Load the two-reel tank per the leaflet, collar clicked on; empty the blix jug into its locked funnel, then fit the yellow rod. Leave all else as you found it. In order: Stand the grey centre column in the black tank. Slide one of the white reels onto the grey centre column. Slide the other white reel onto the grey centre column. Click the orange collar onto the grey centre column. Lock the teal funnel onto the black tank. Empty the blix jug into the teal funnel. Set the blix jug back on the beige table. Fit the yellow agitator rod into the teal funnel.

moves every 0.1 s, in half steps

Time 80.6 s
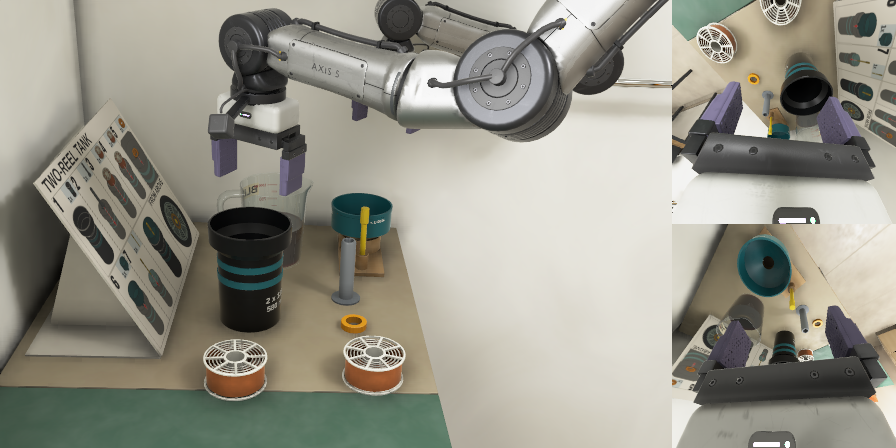C523 R523595572496600499585503448094e606563574 L476591488499600503414498551094e545546442

hold
B504500498
B516500494
B532500488
B546500482
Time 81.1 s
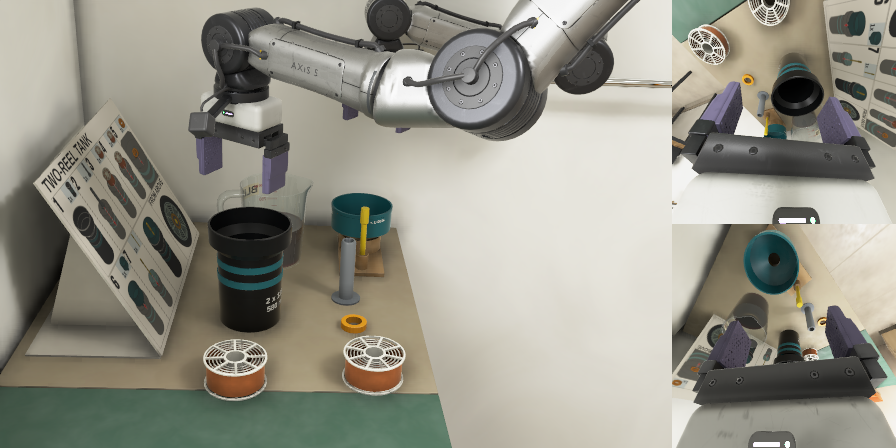C523 R517595574496600500584503446094e601563573 L468592491499600503415498553094e538546443

B556501477
B560502476
B560503476
B553503479
B542503483
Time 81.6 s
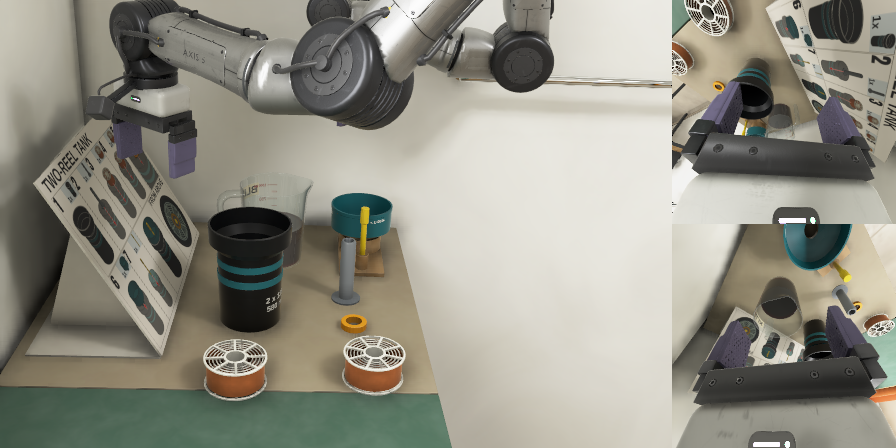C523 R494595579496600500579503439094e578563572 L438591501499600503420498560094e504546447

B528502489
hold
hold
hold
hold
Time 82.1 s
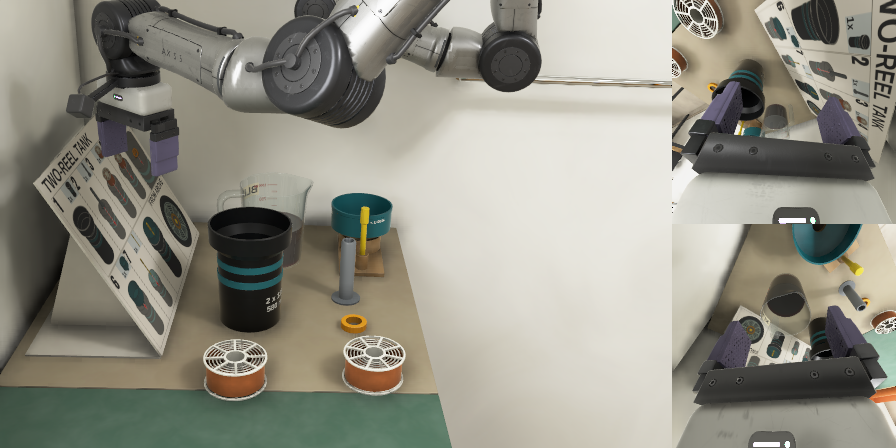C523 R491595580497600500578503438094e572563572 L434592502500600503421498561094e496546449

hold
hold
hold
L512504504500506500466
L529510511500514500500
L553520520500524500500
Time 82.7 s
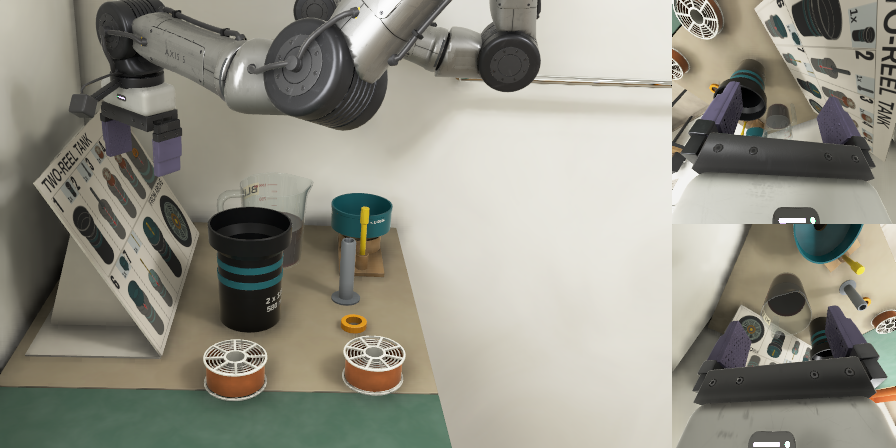C523 R490595580496600500578503438094e572563572 L436592503500600503424498564094e498547448

L570526527498532501500
L580528530498538501500
L585528533500538500500
L584528531500538500500
L584530531500540500500
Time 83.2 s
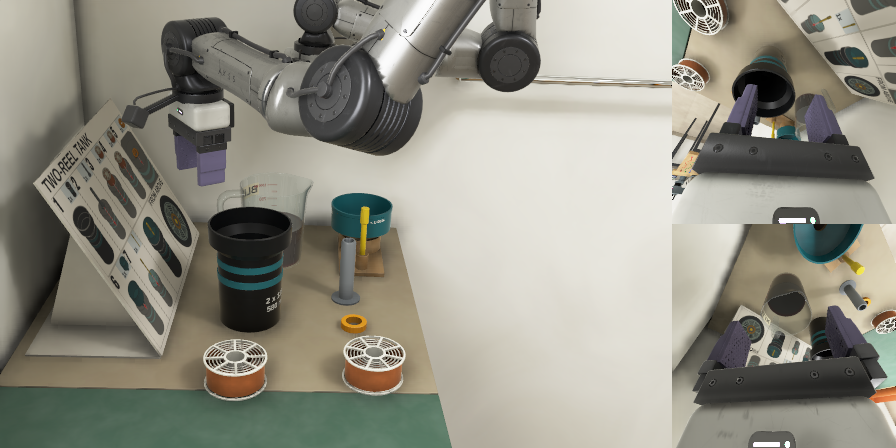C523 R490595580496600500578503438094e572563572 L456599511500600502447498585060e507553447

L582530532500540500500e526514496
L582530532498538501500e524512496
L582530532498538501500
L582530532499538498500
L582528532499538498500
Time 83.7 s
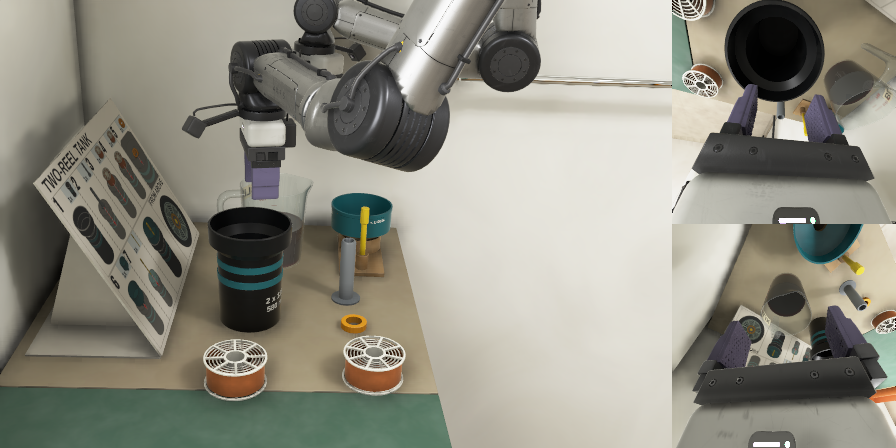C523 R490595580496600500578503438094e572563572 L477607519500600501480499598060e514556447

L582530532500538500500
L584532531500540500500
L584536531500540500500
L580540532498538501500
L578544531498536501500e518504522
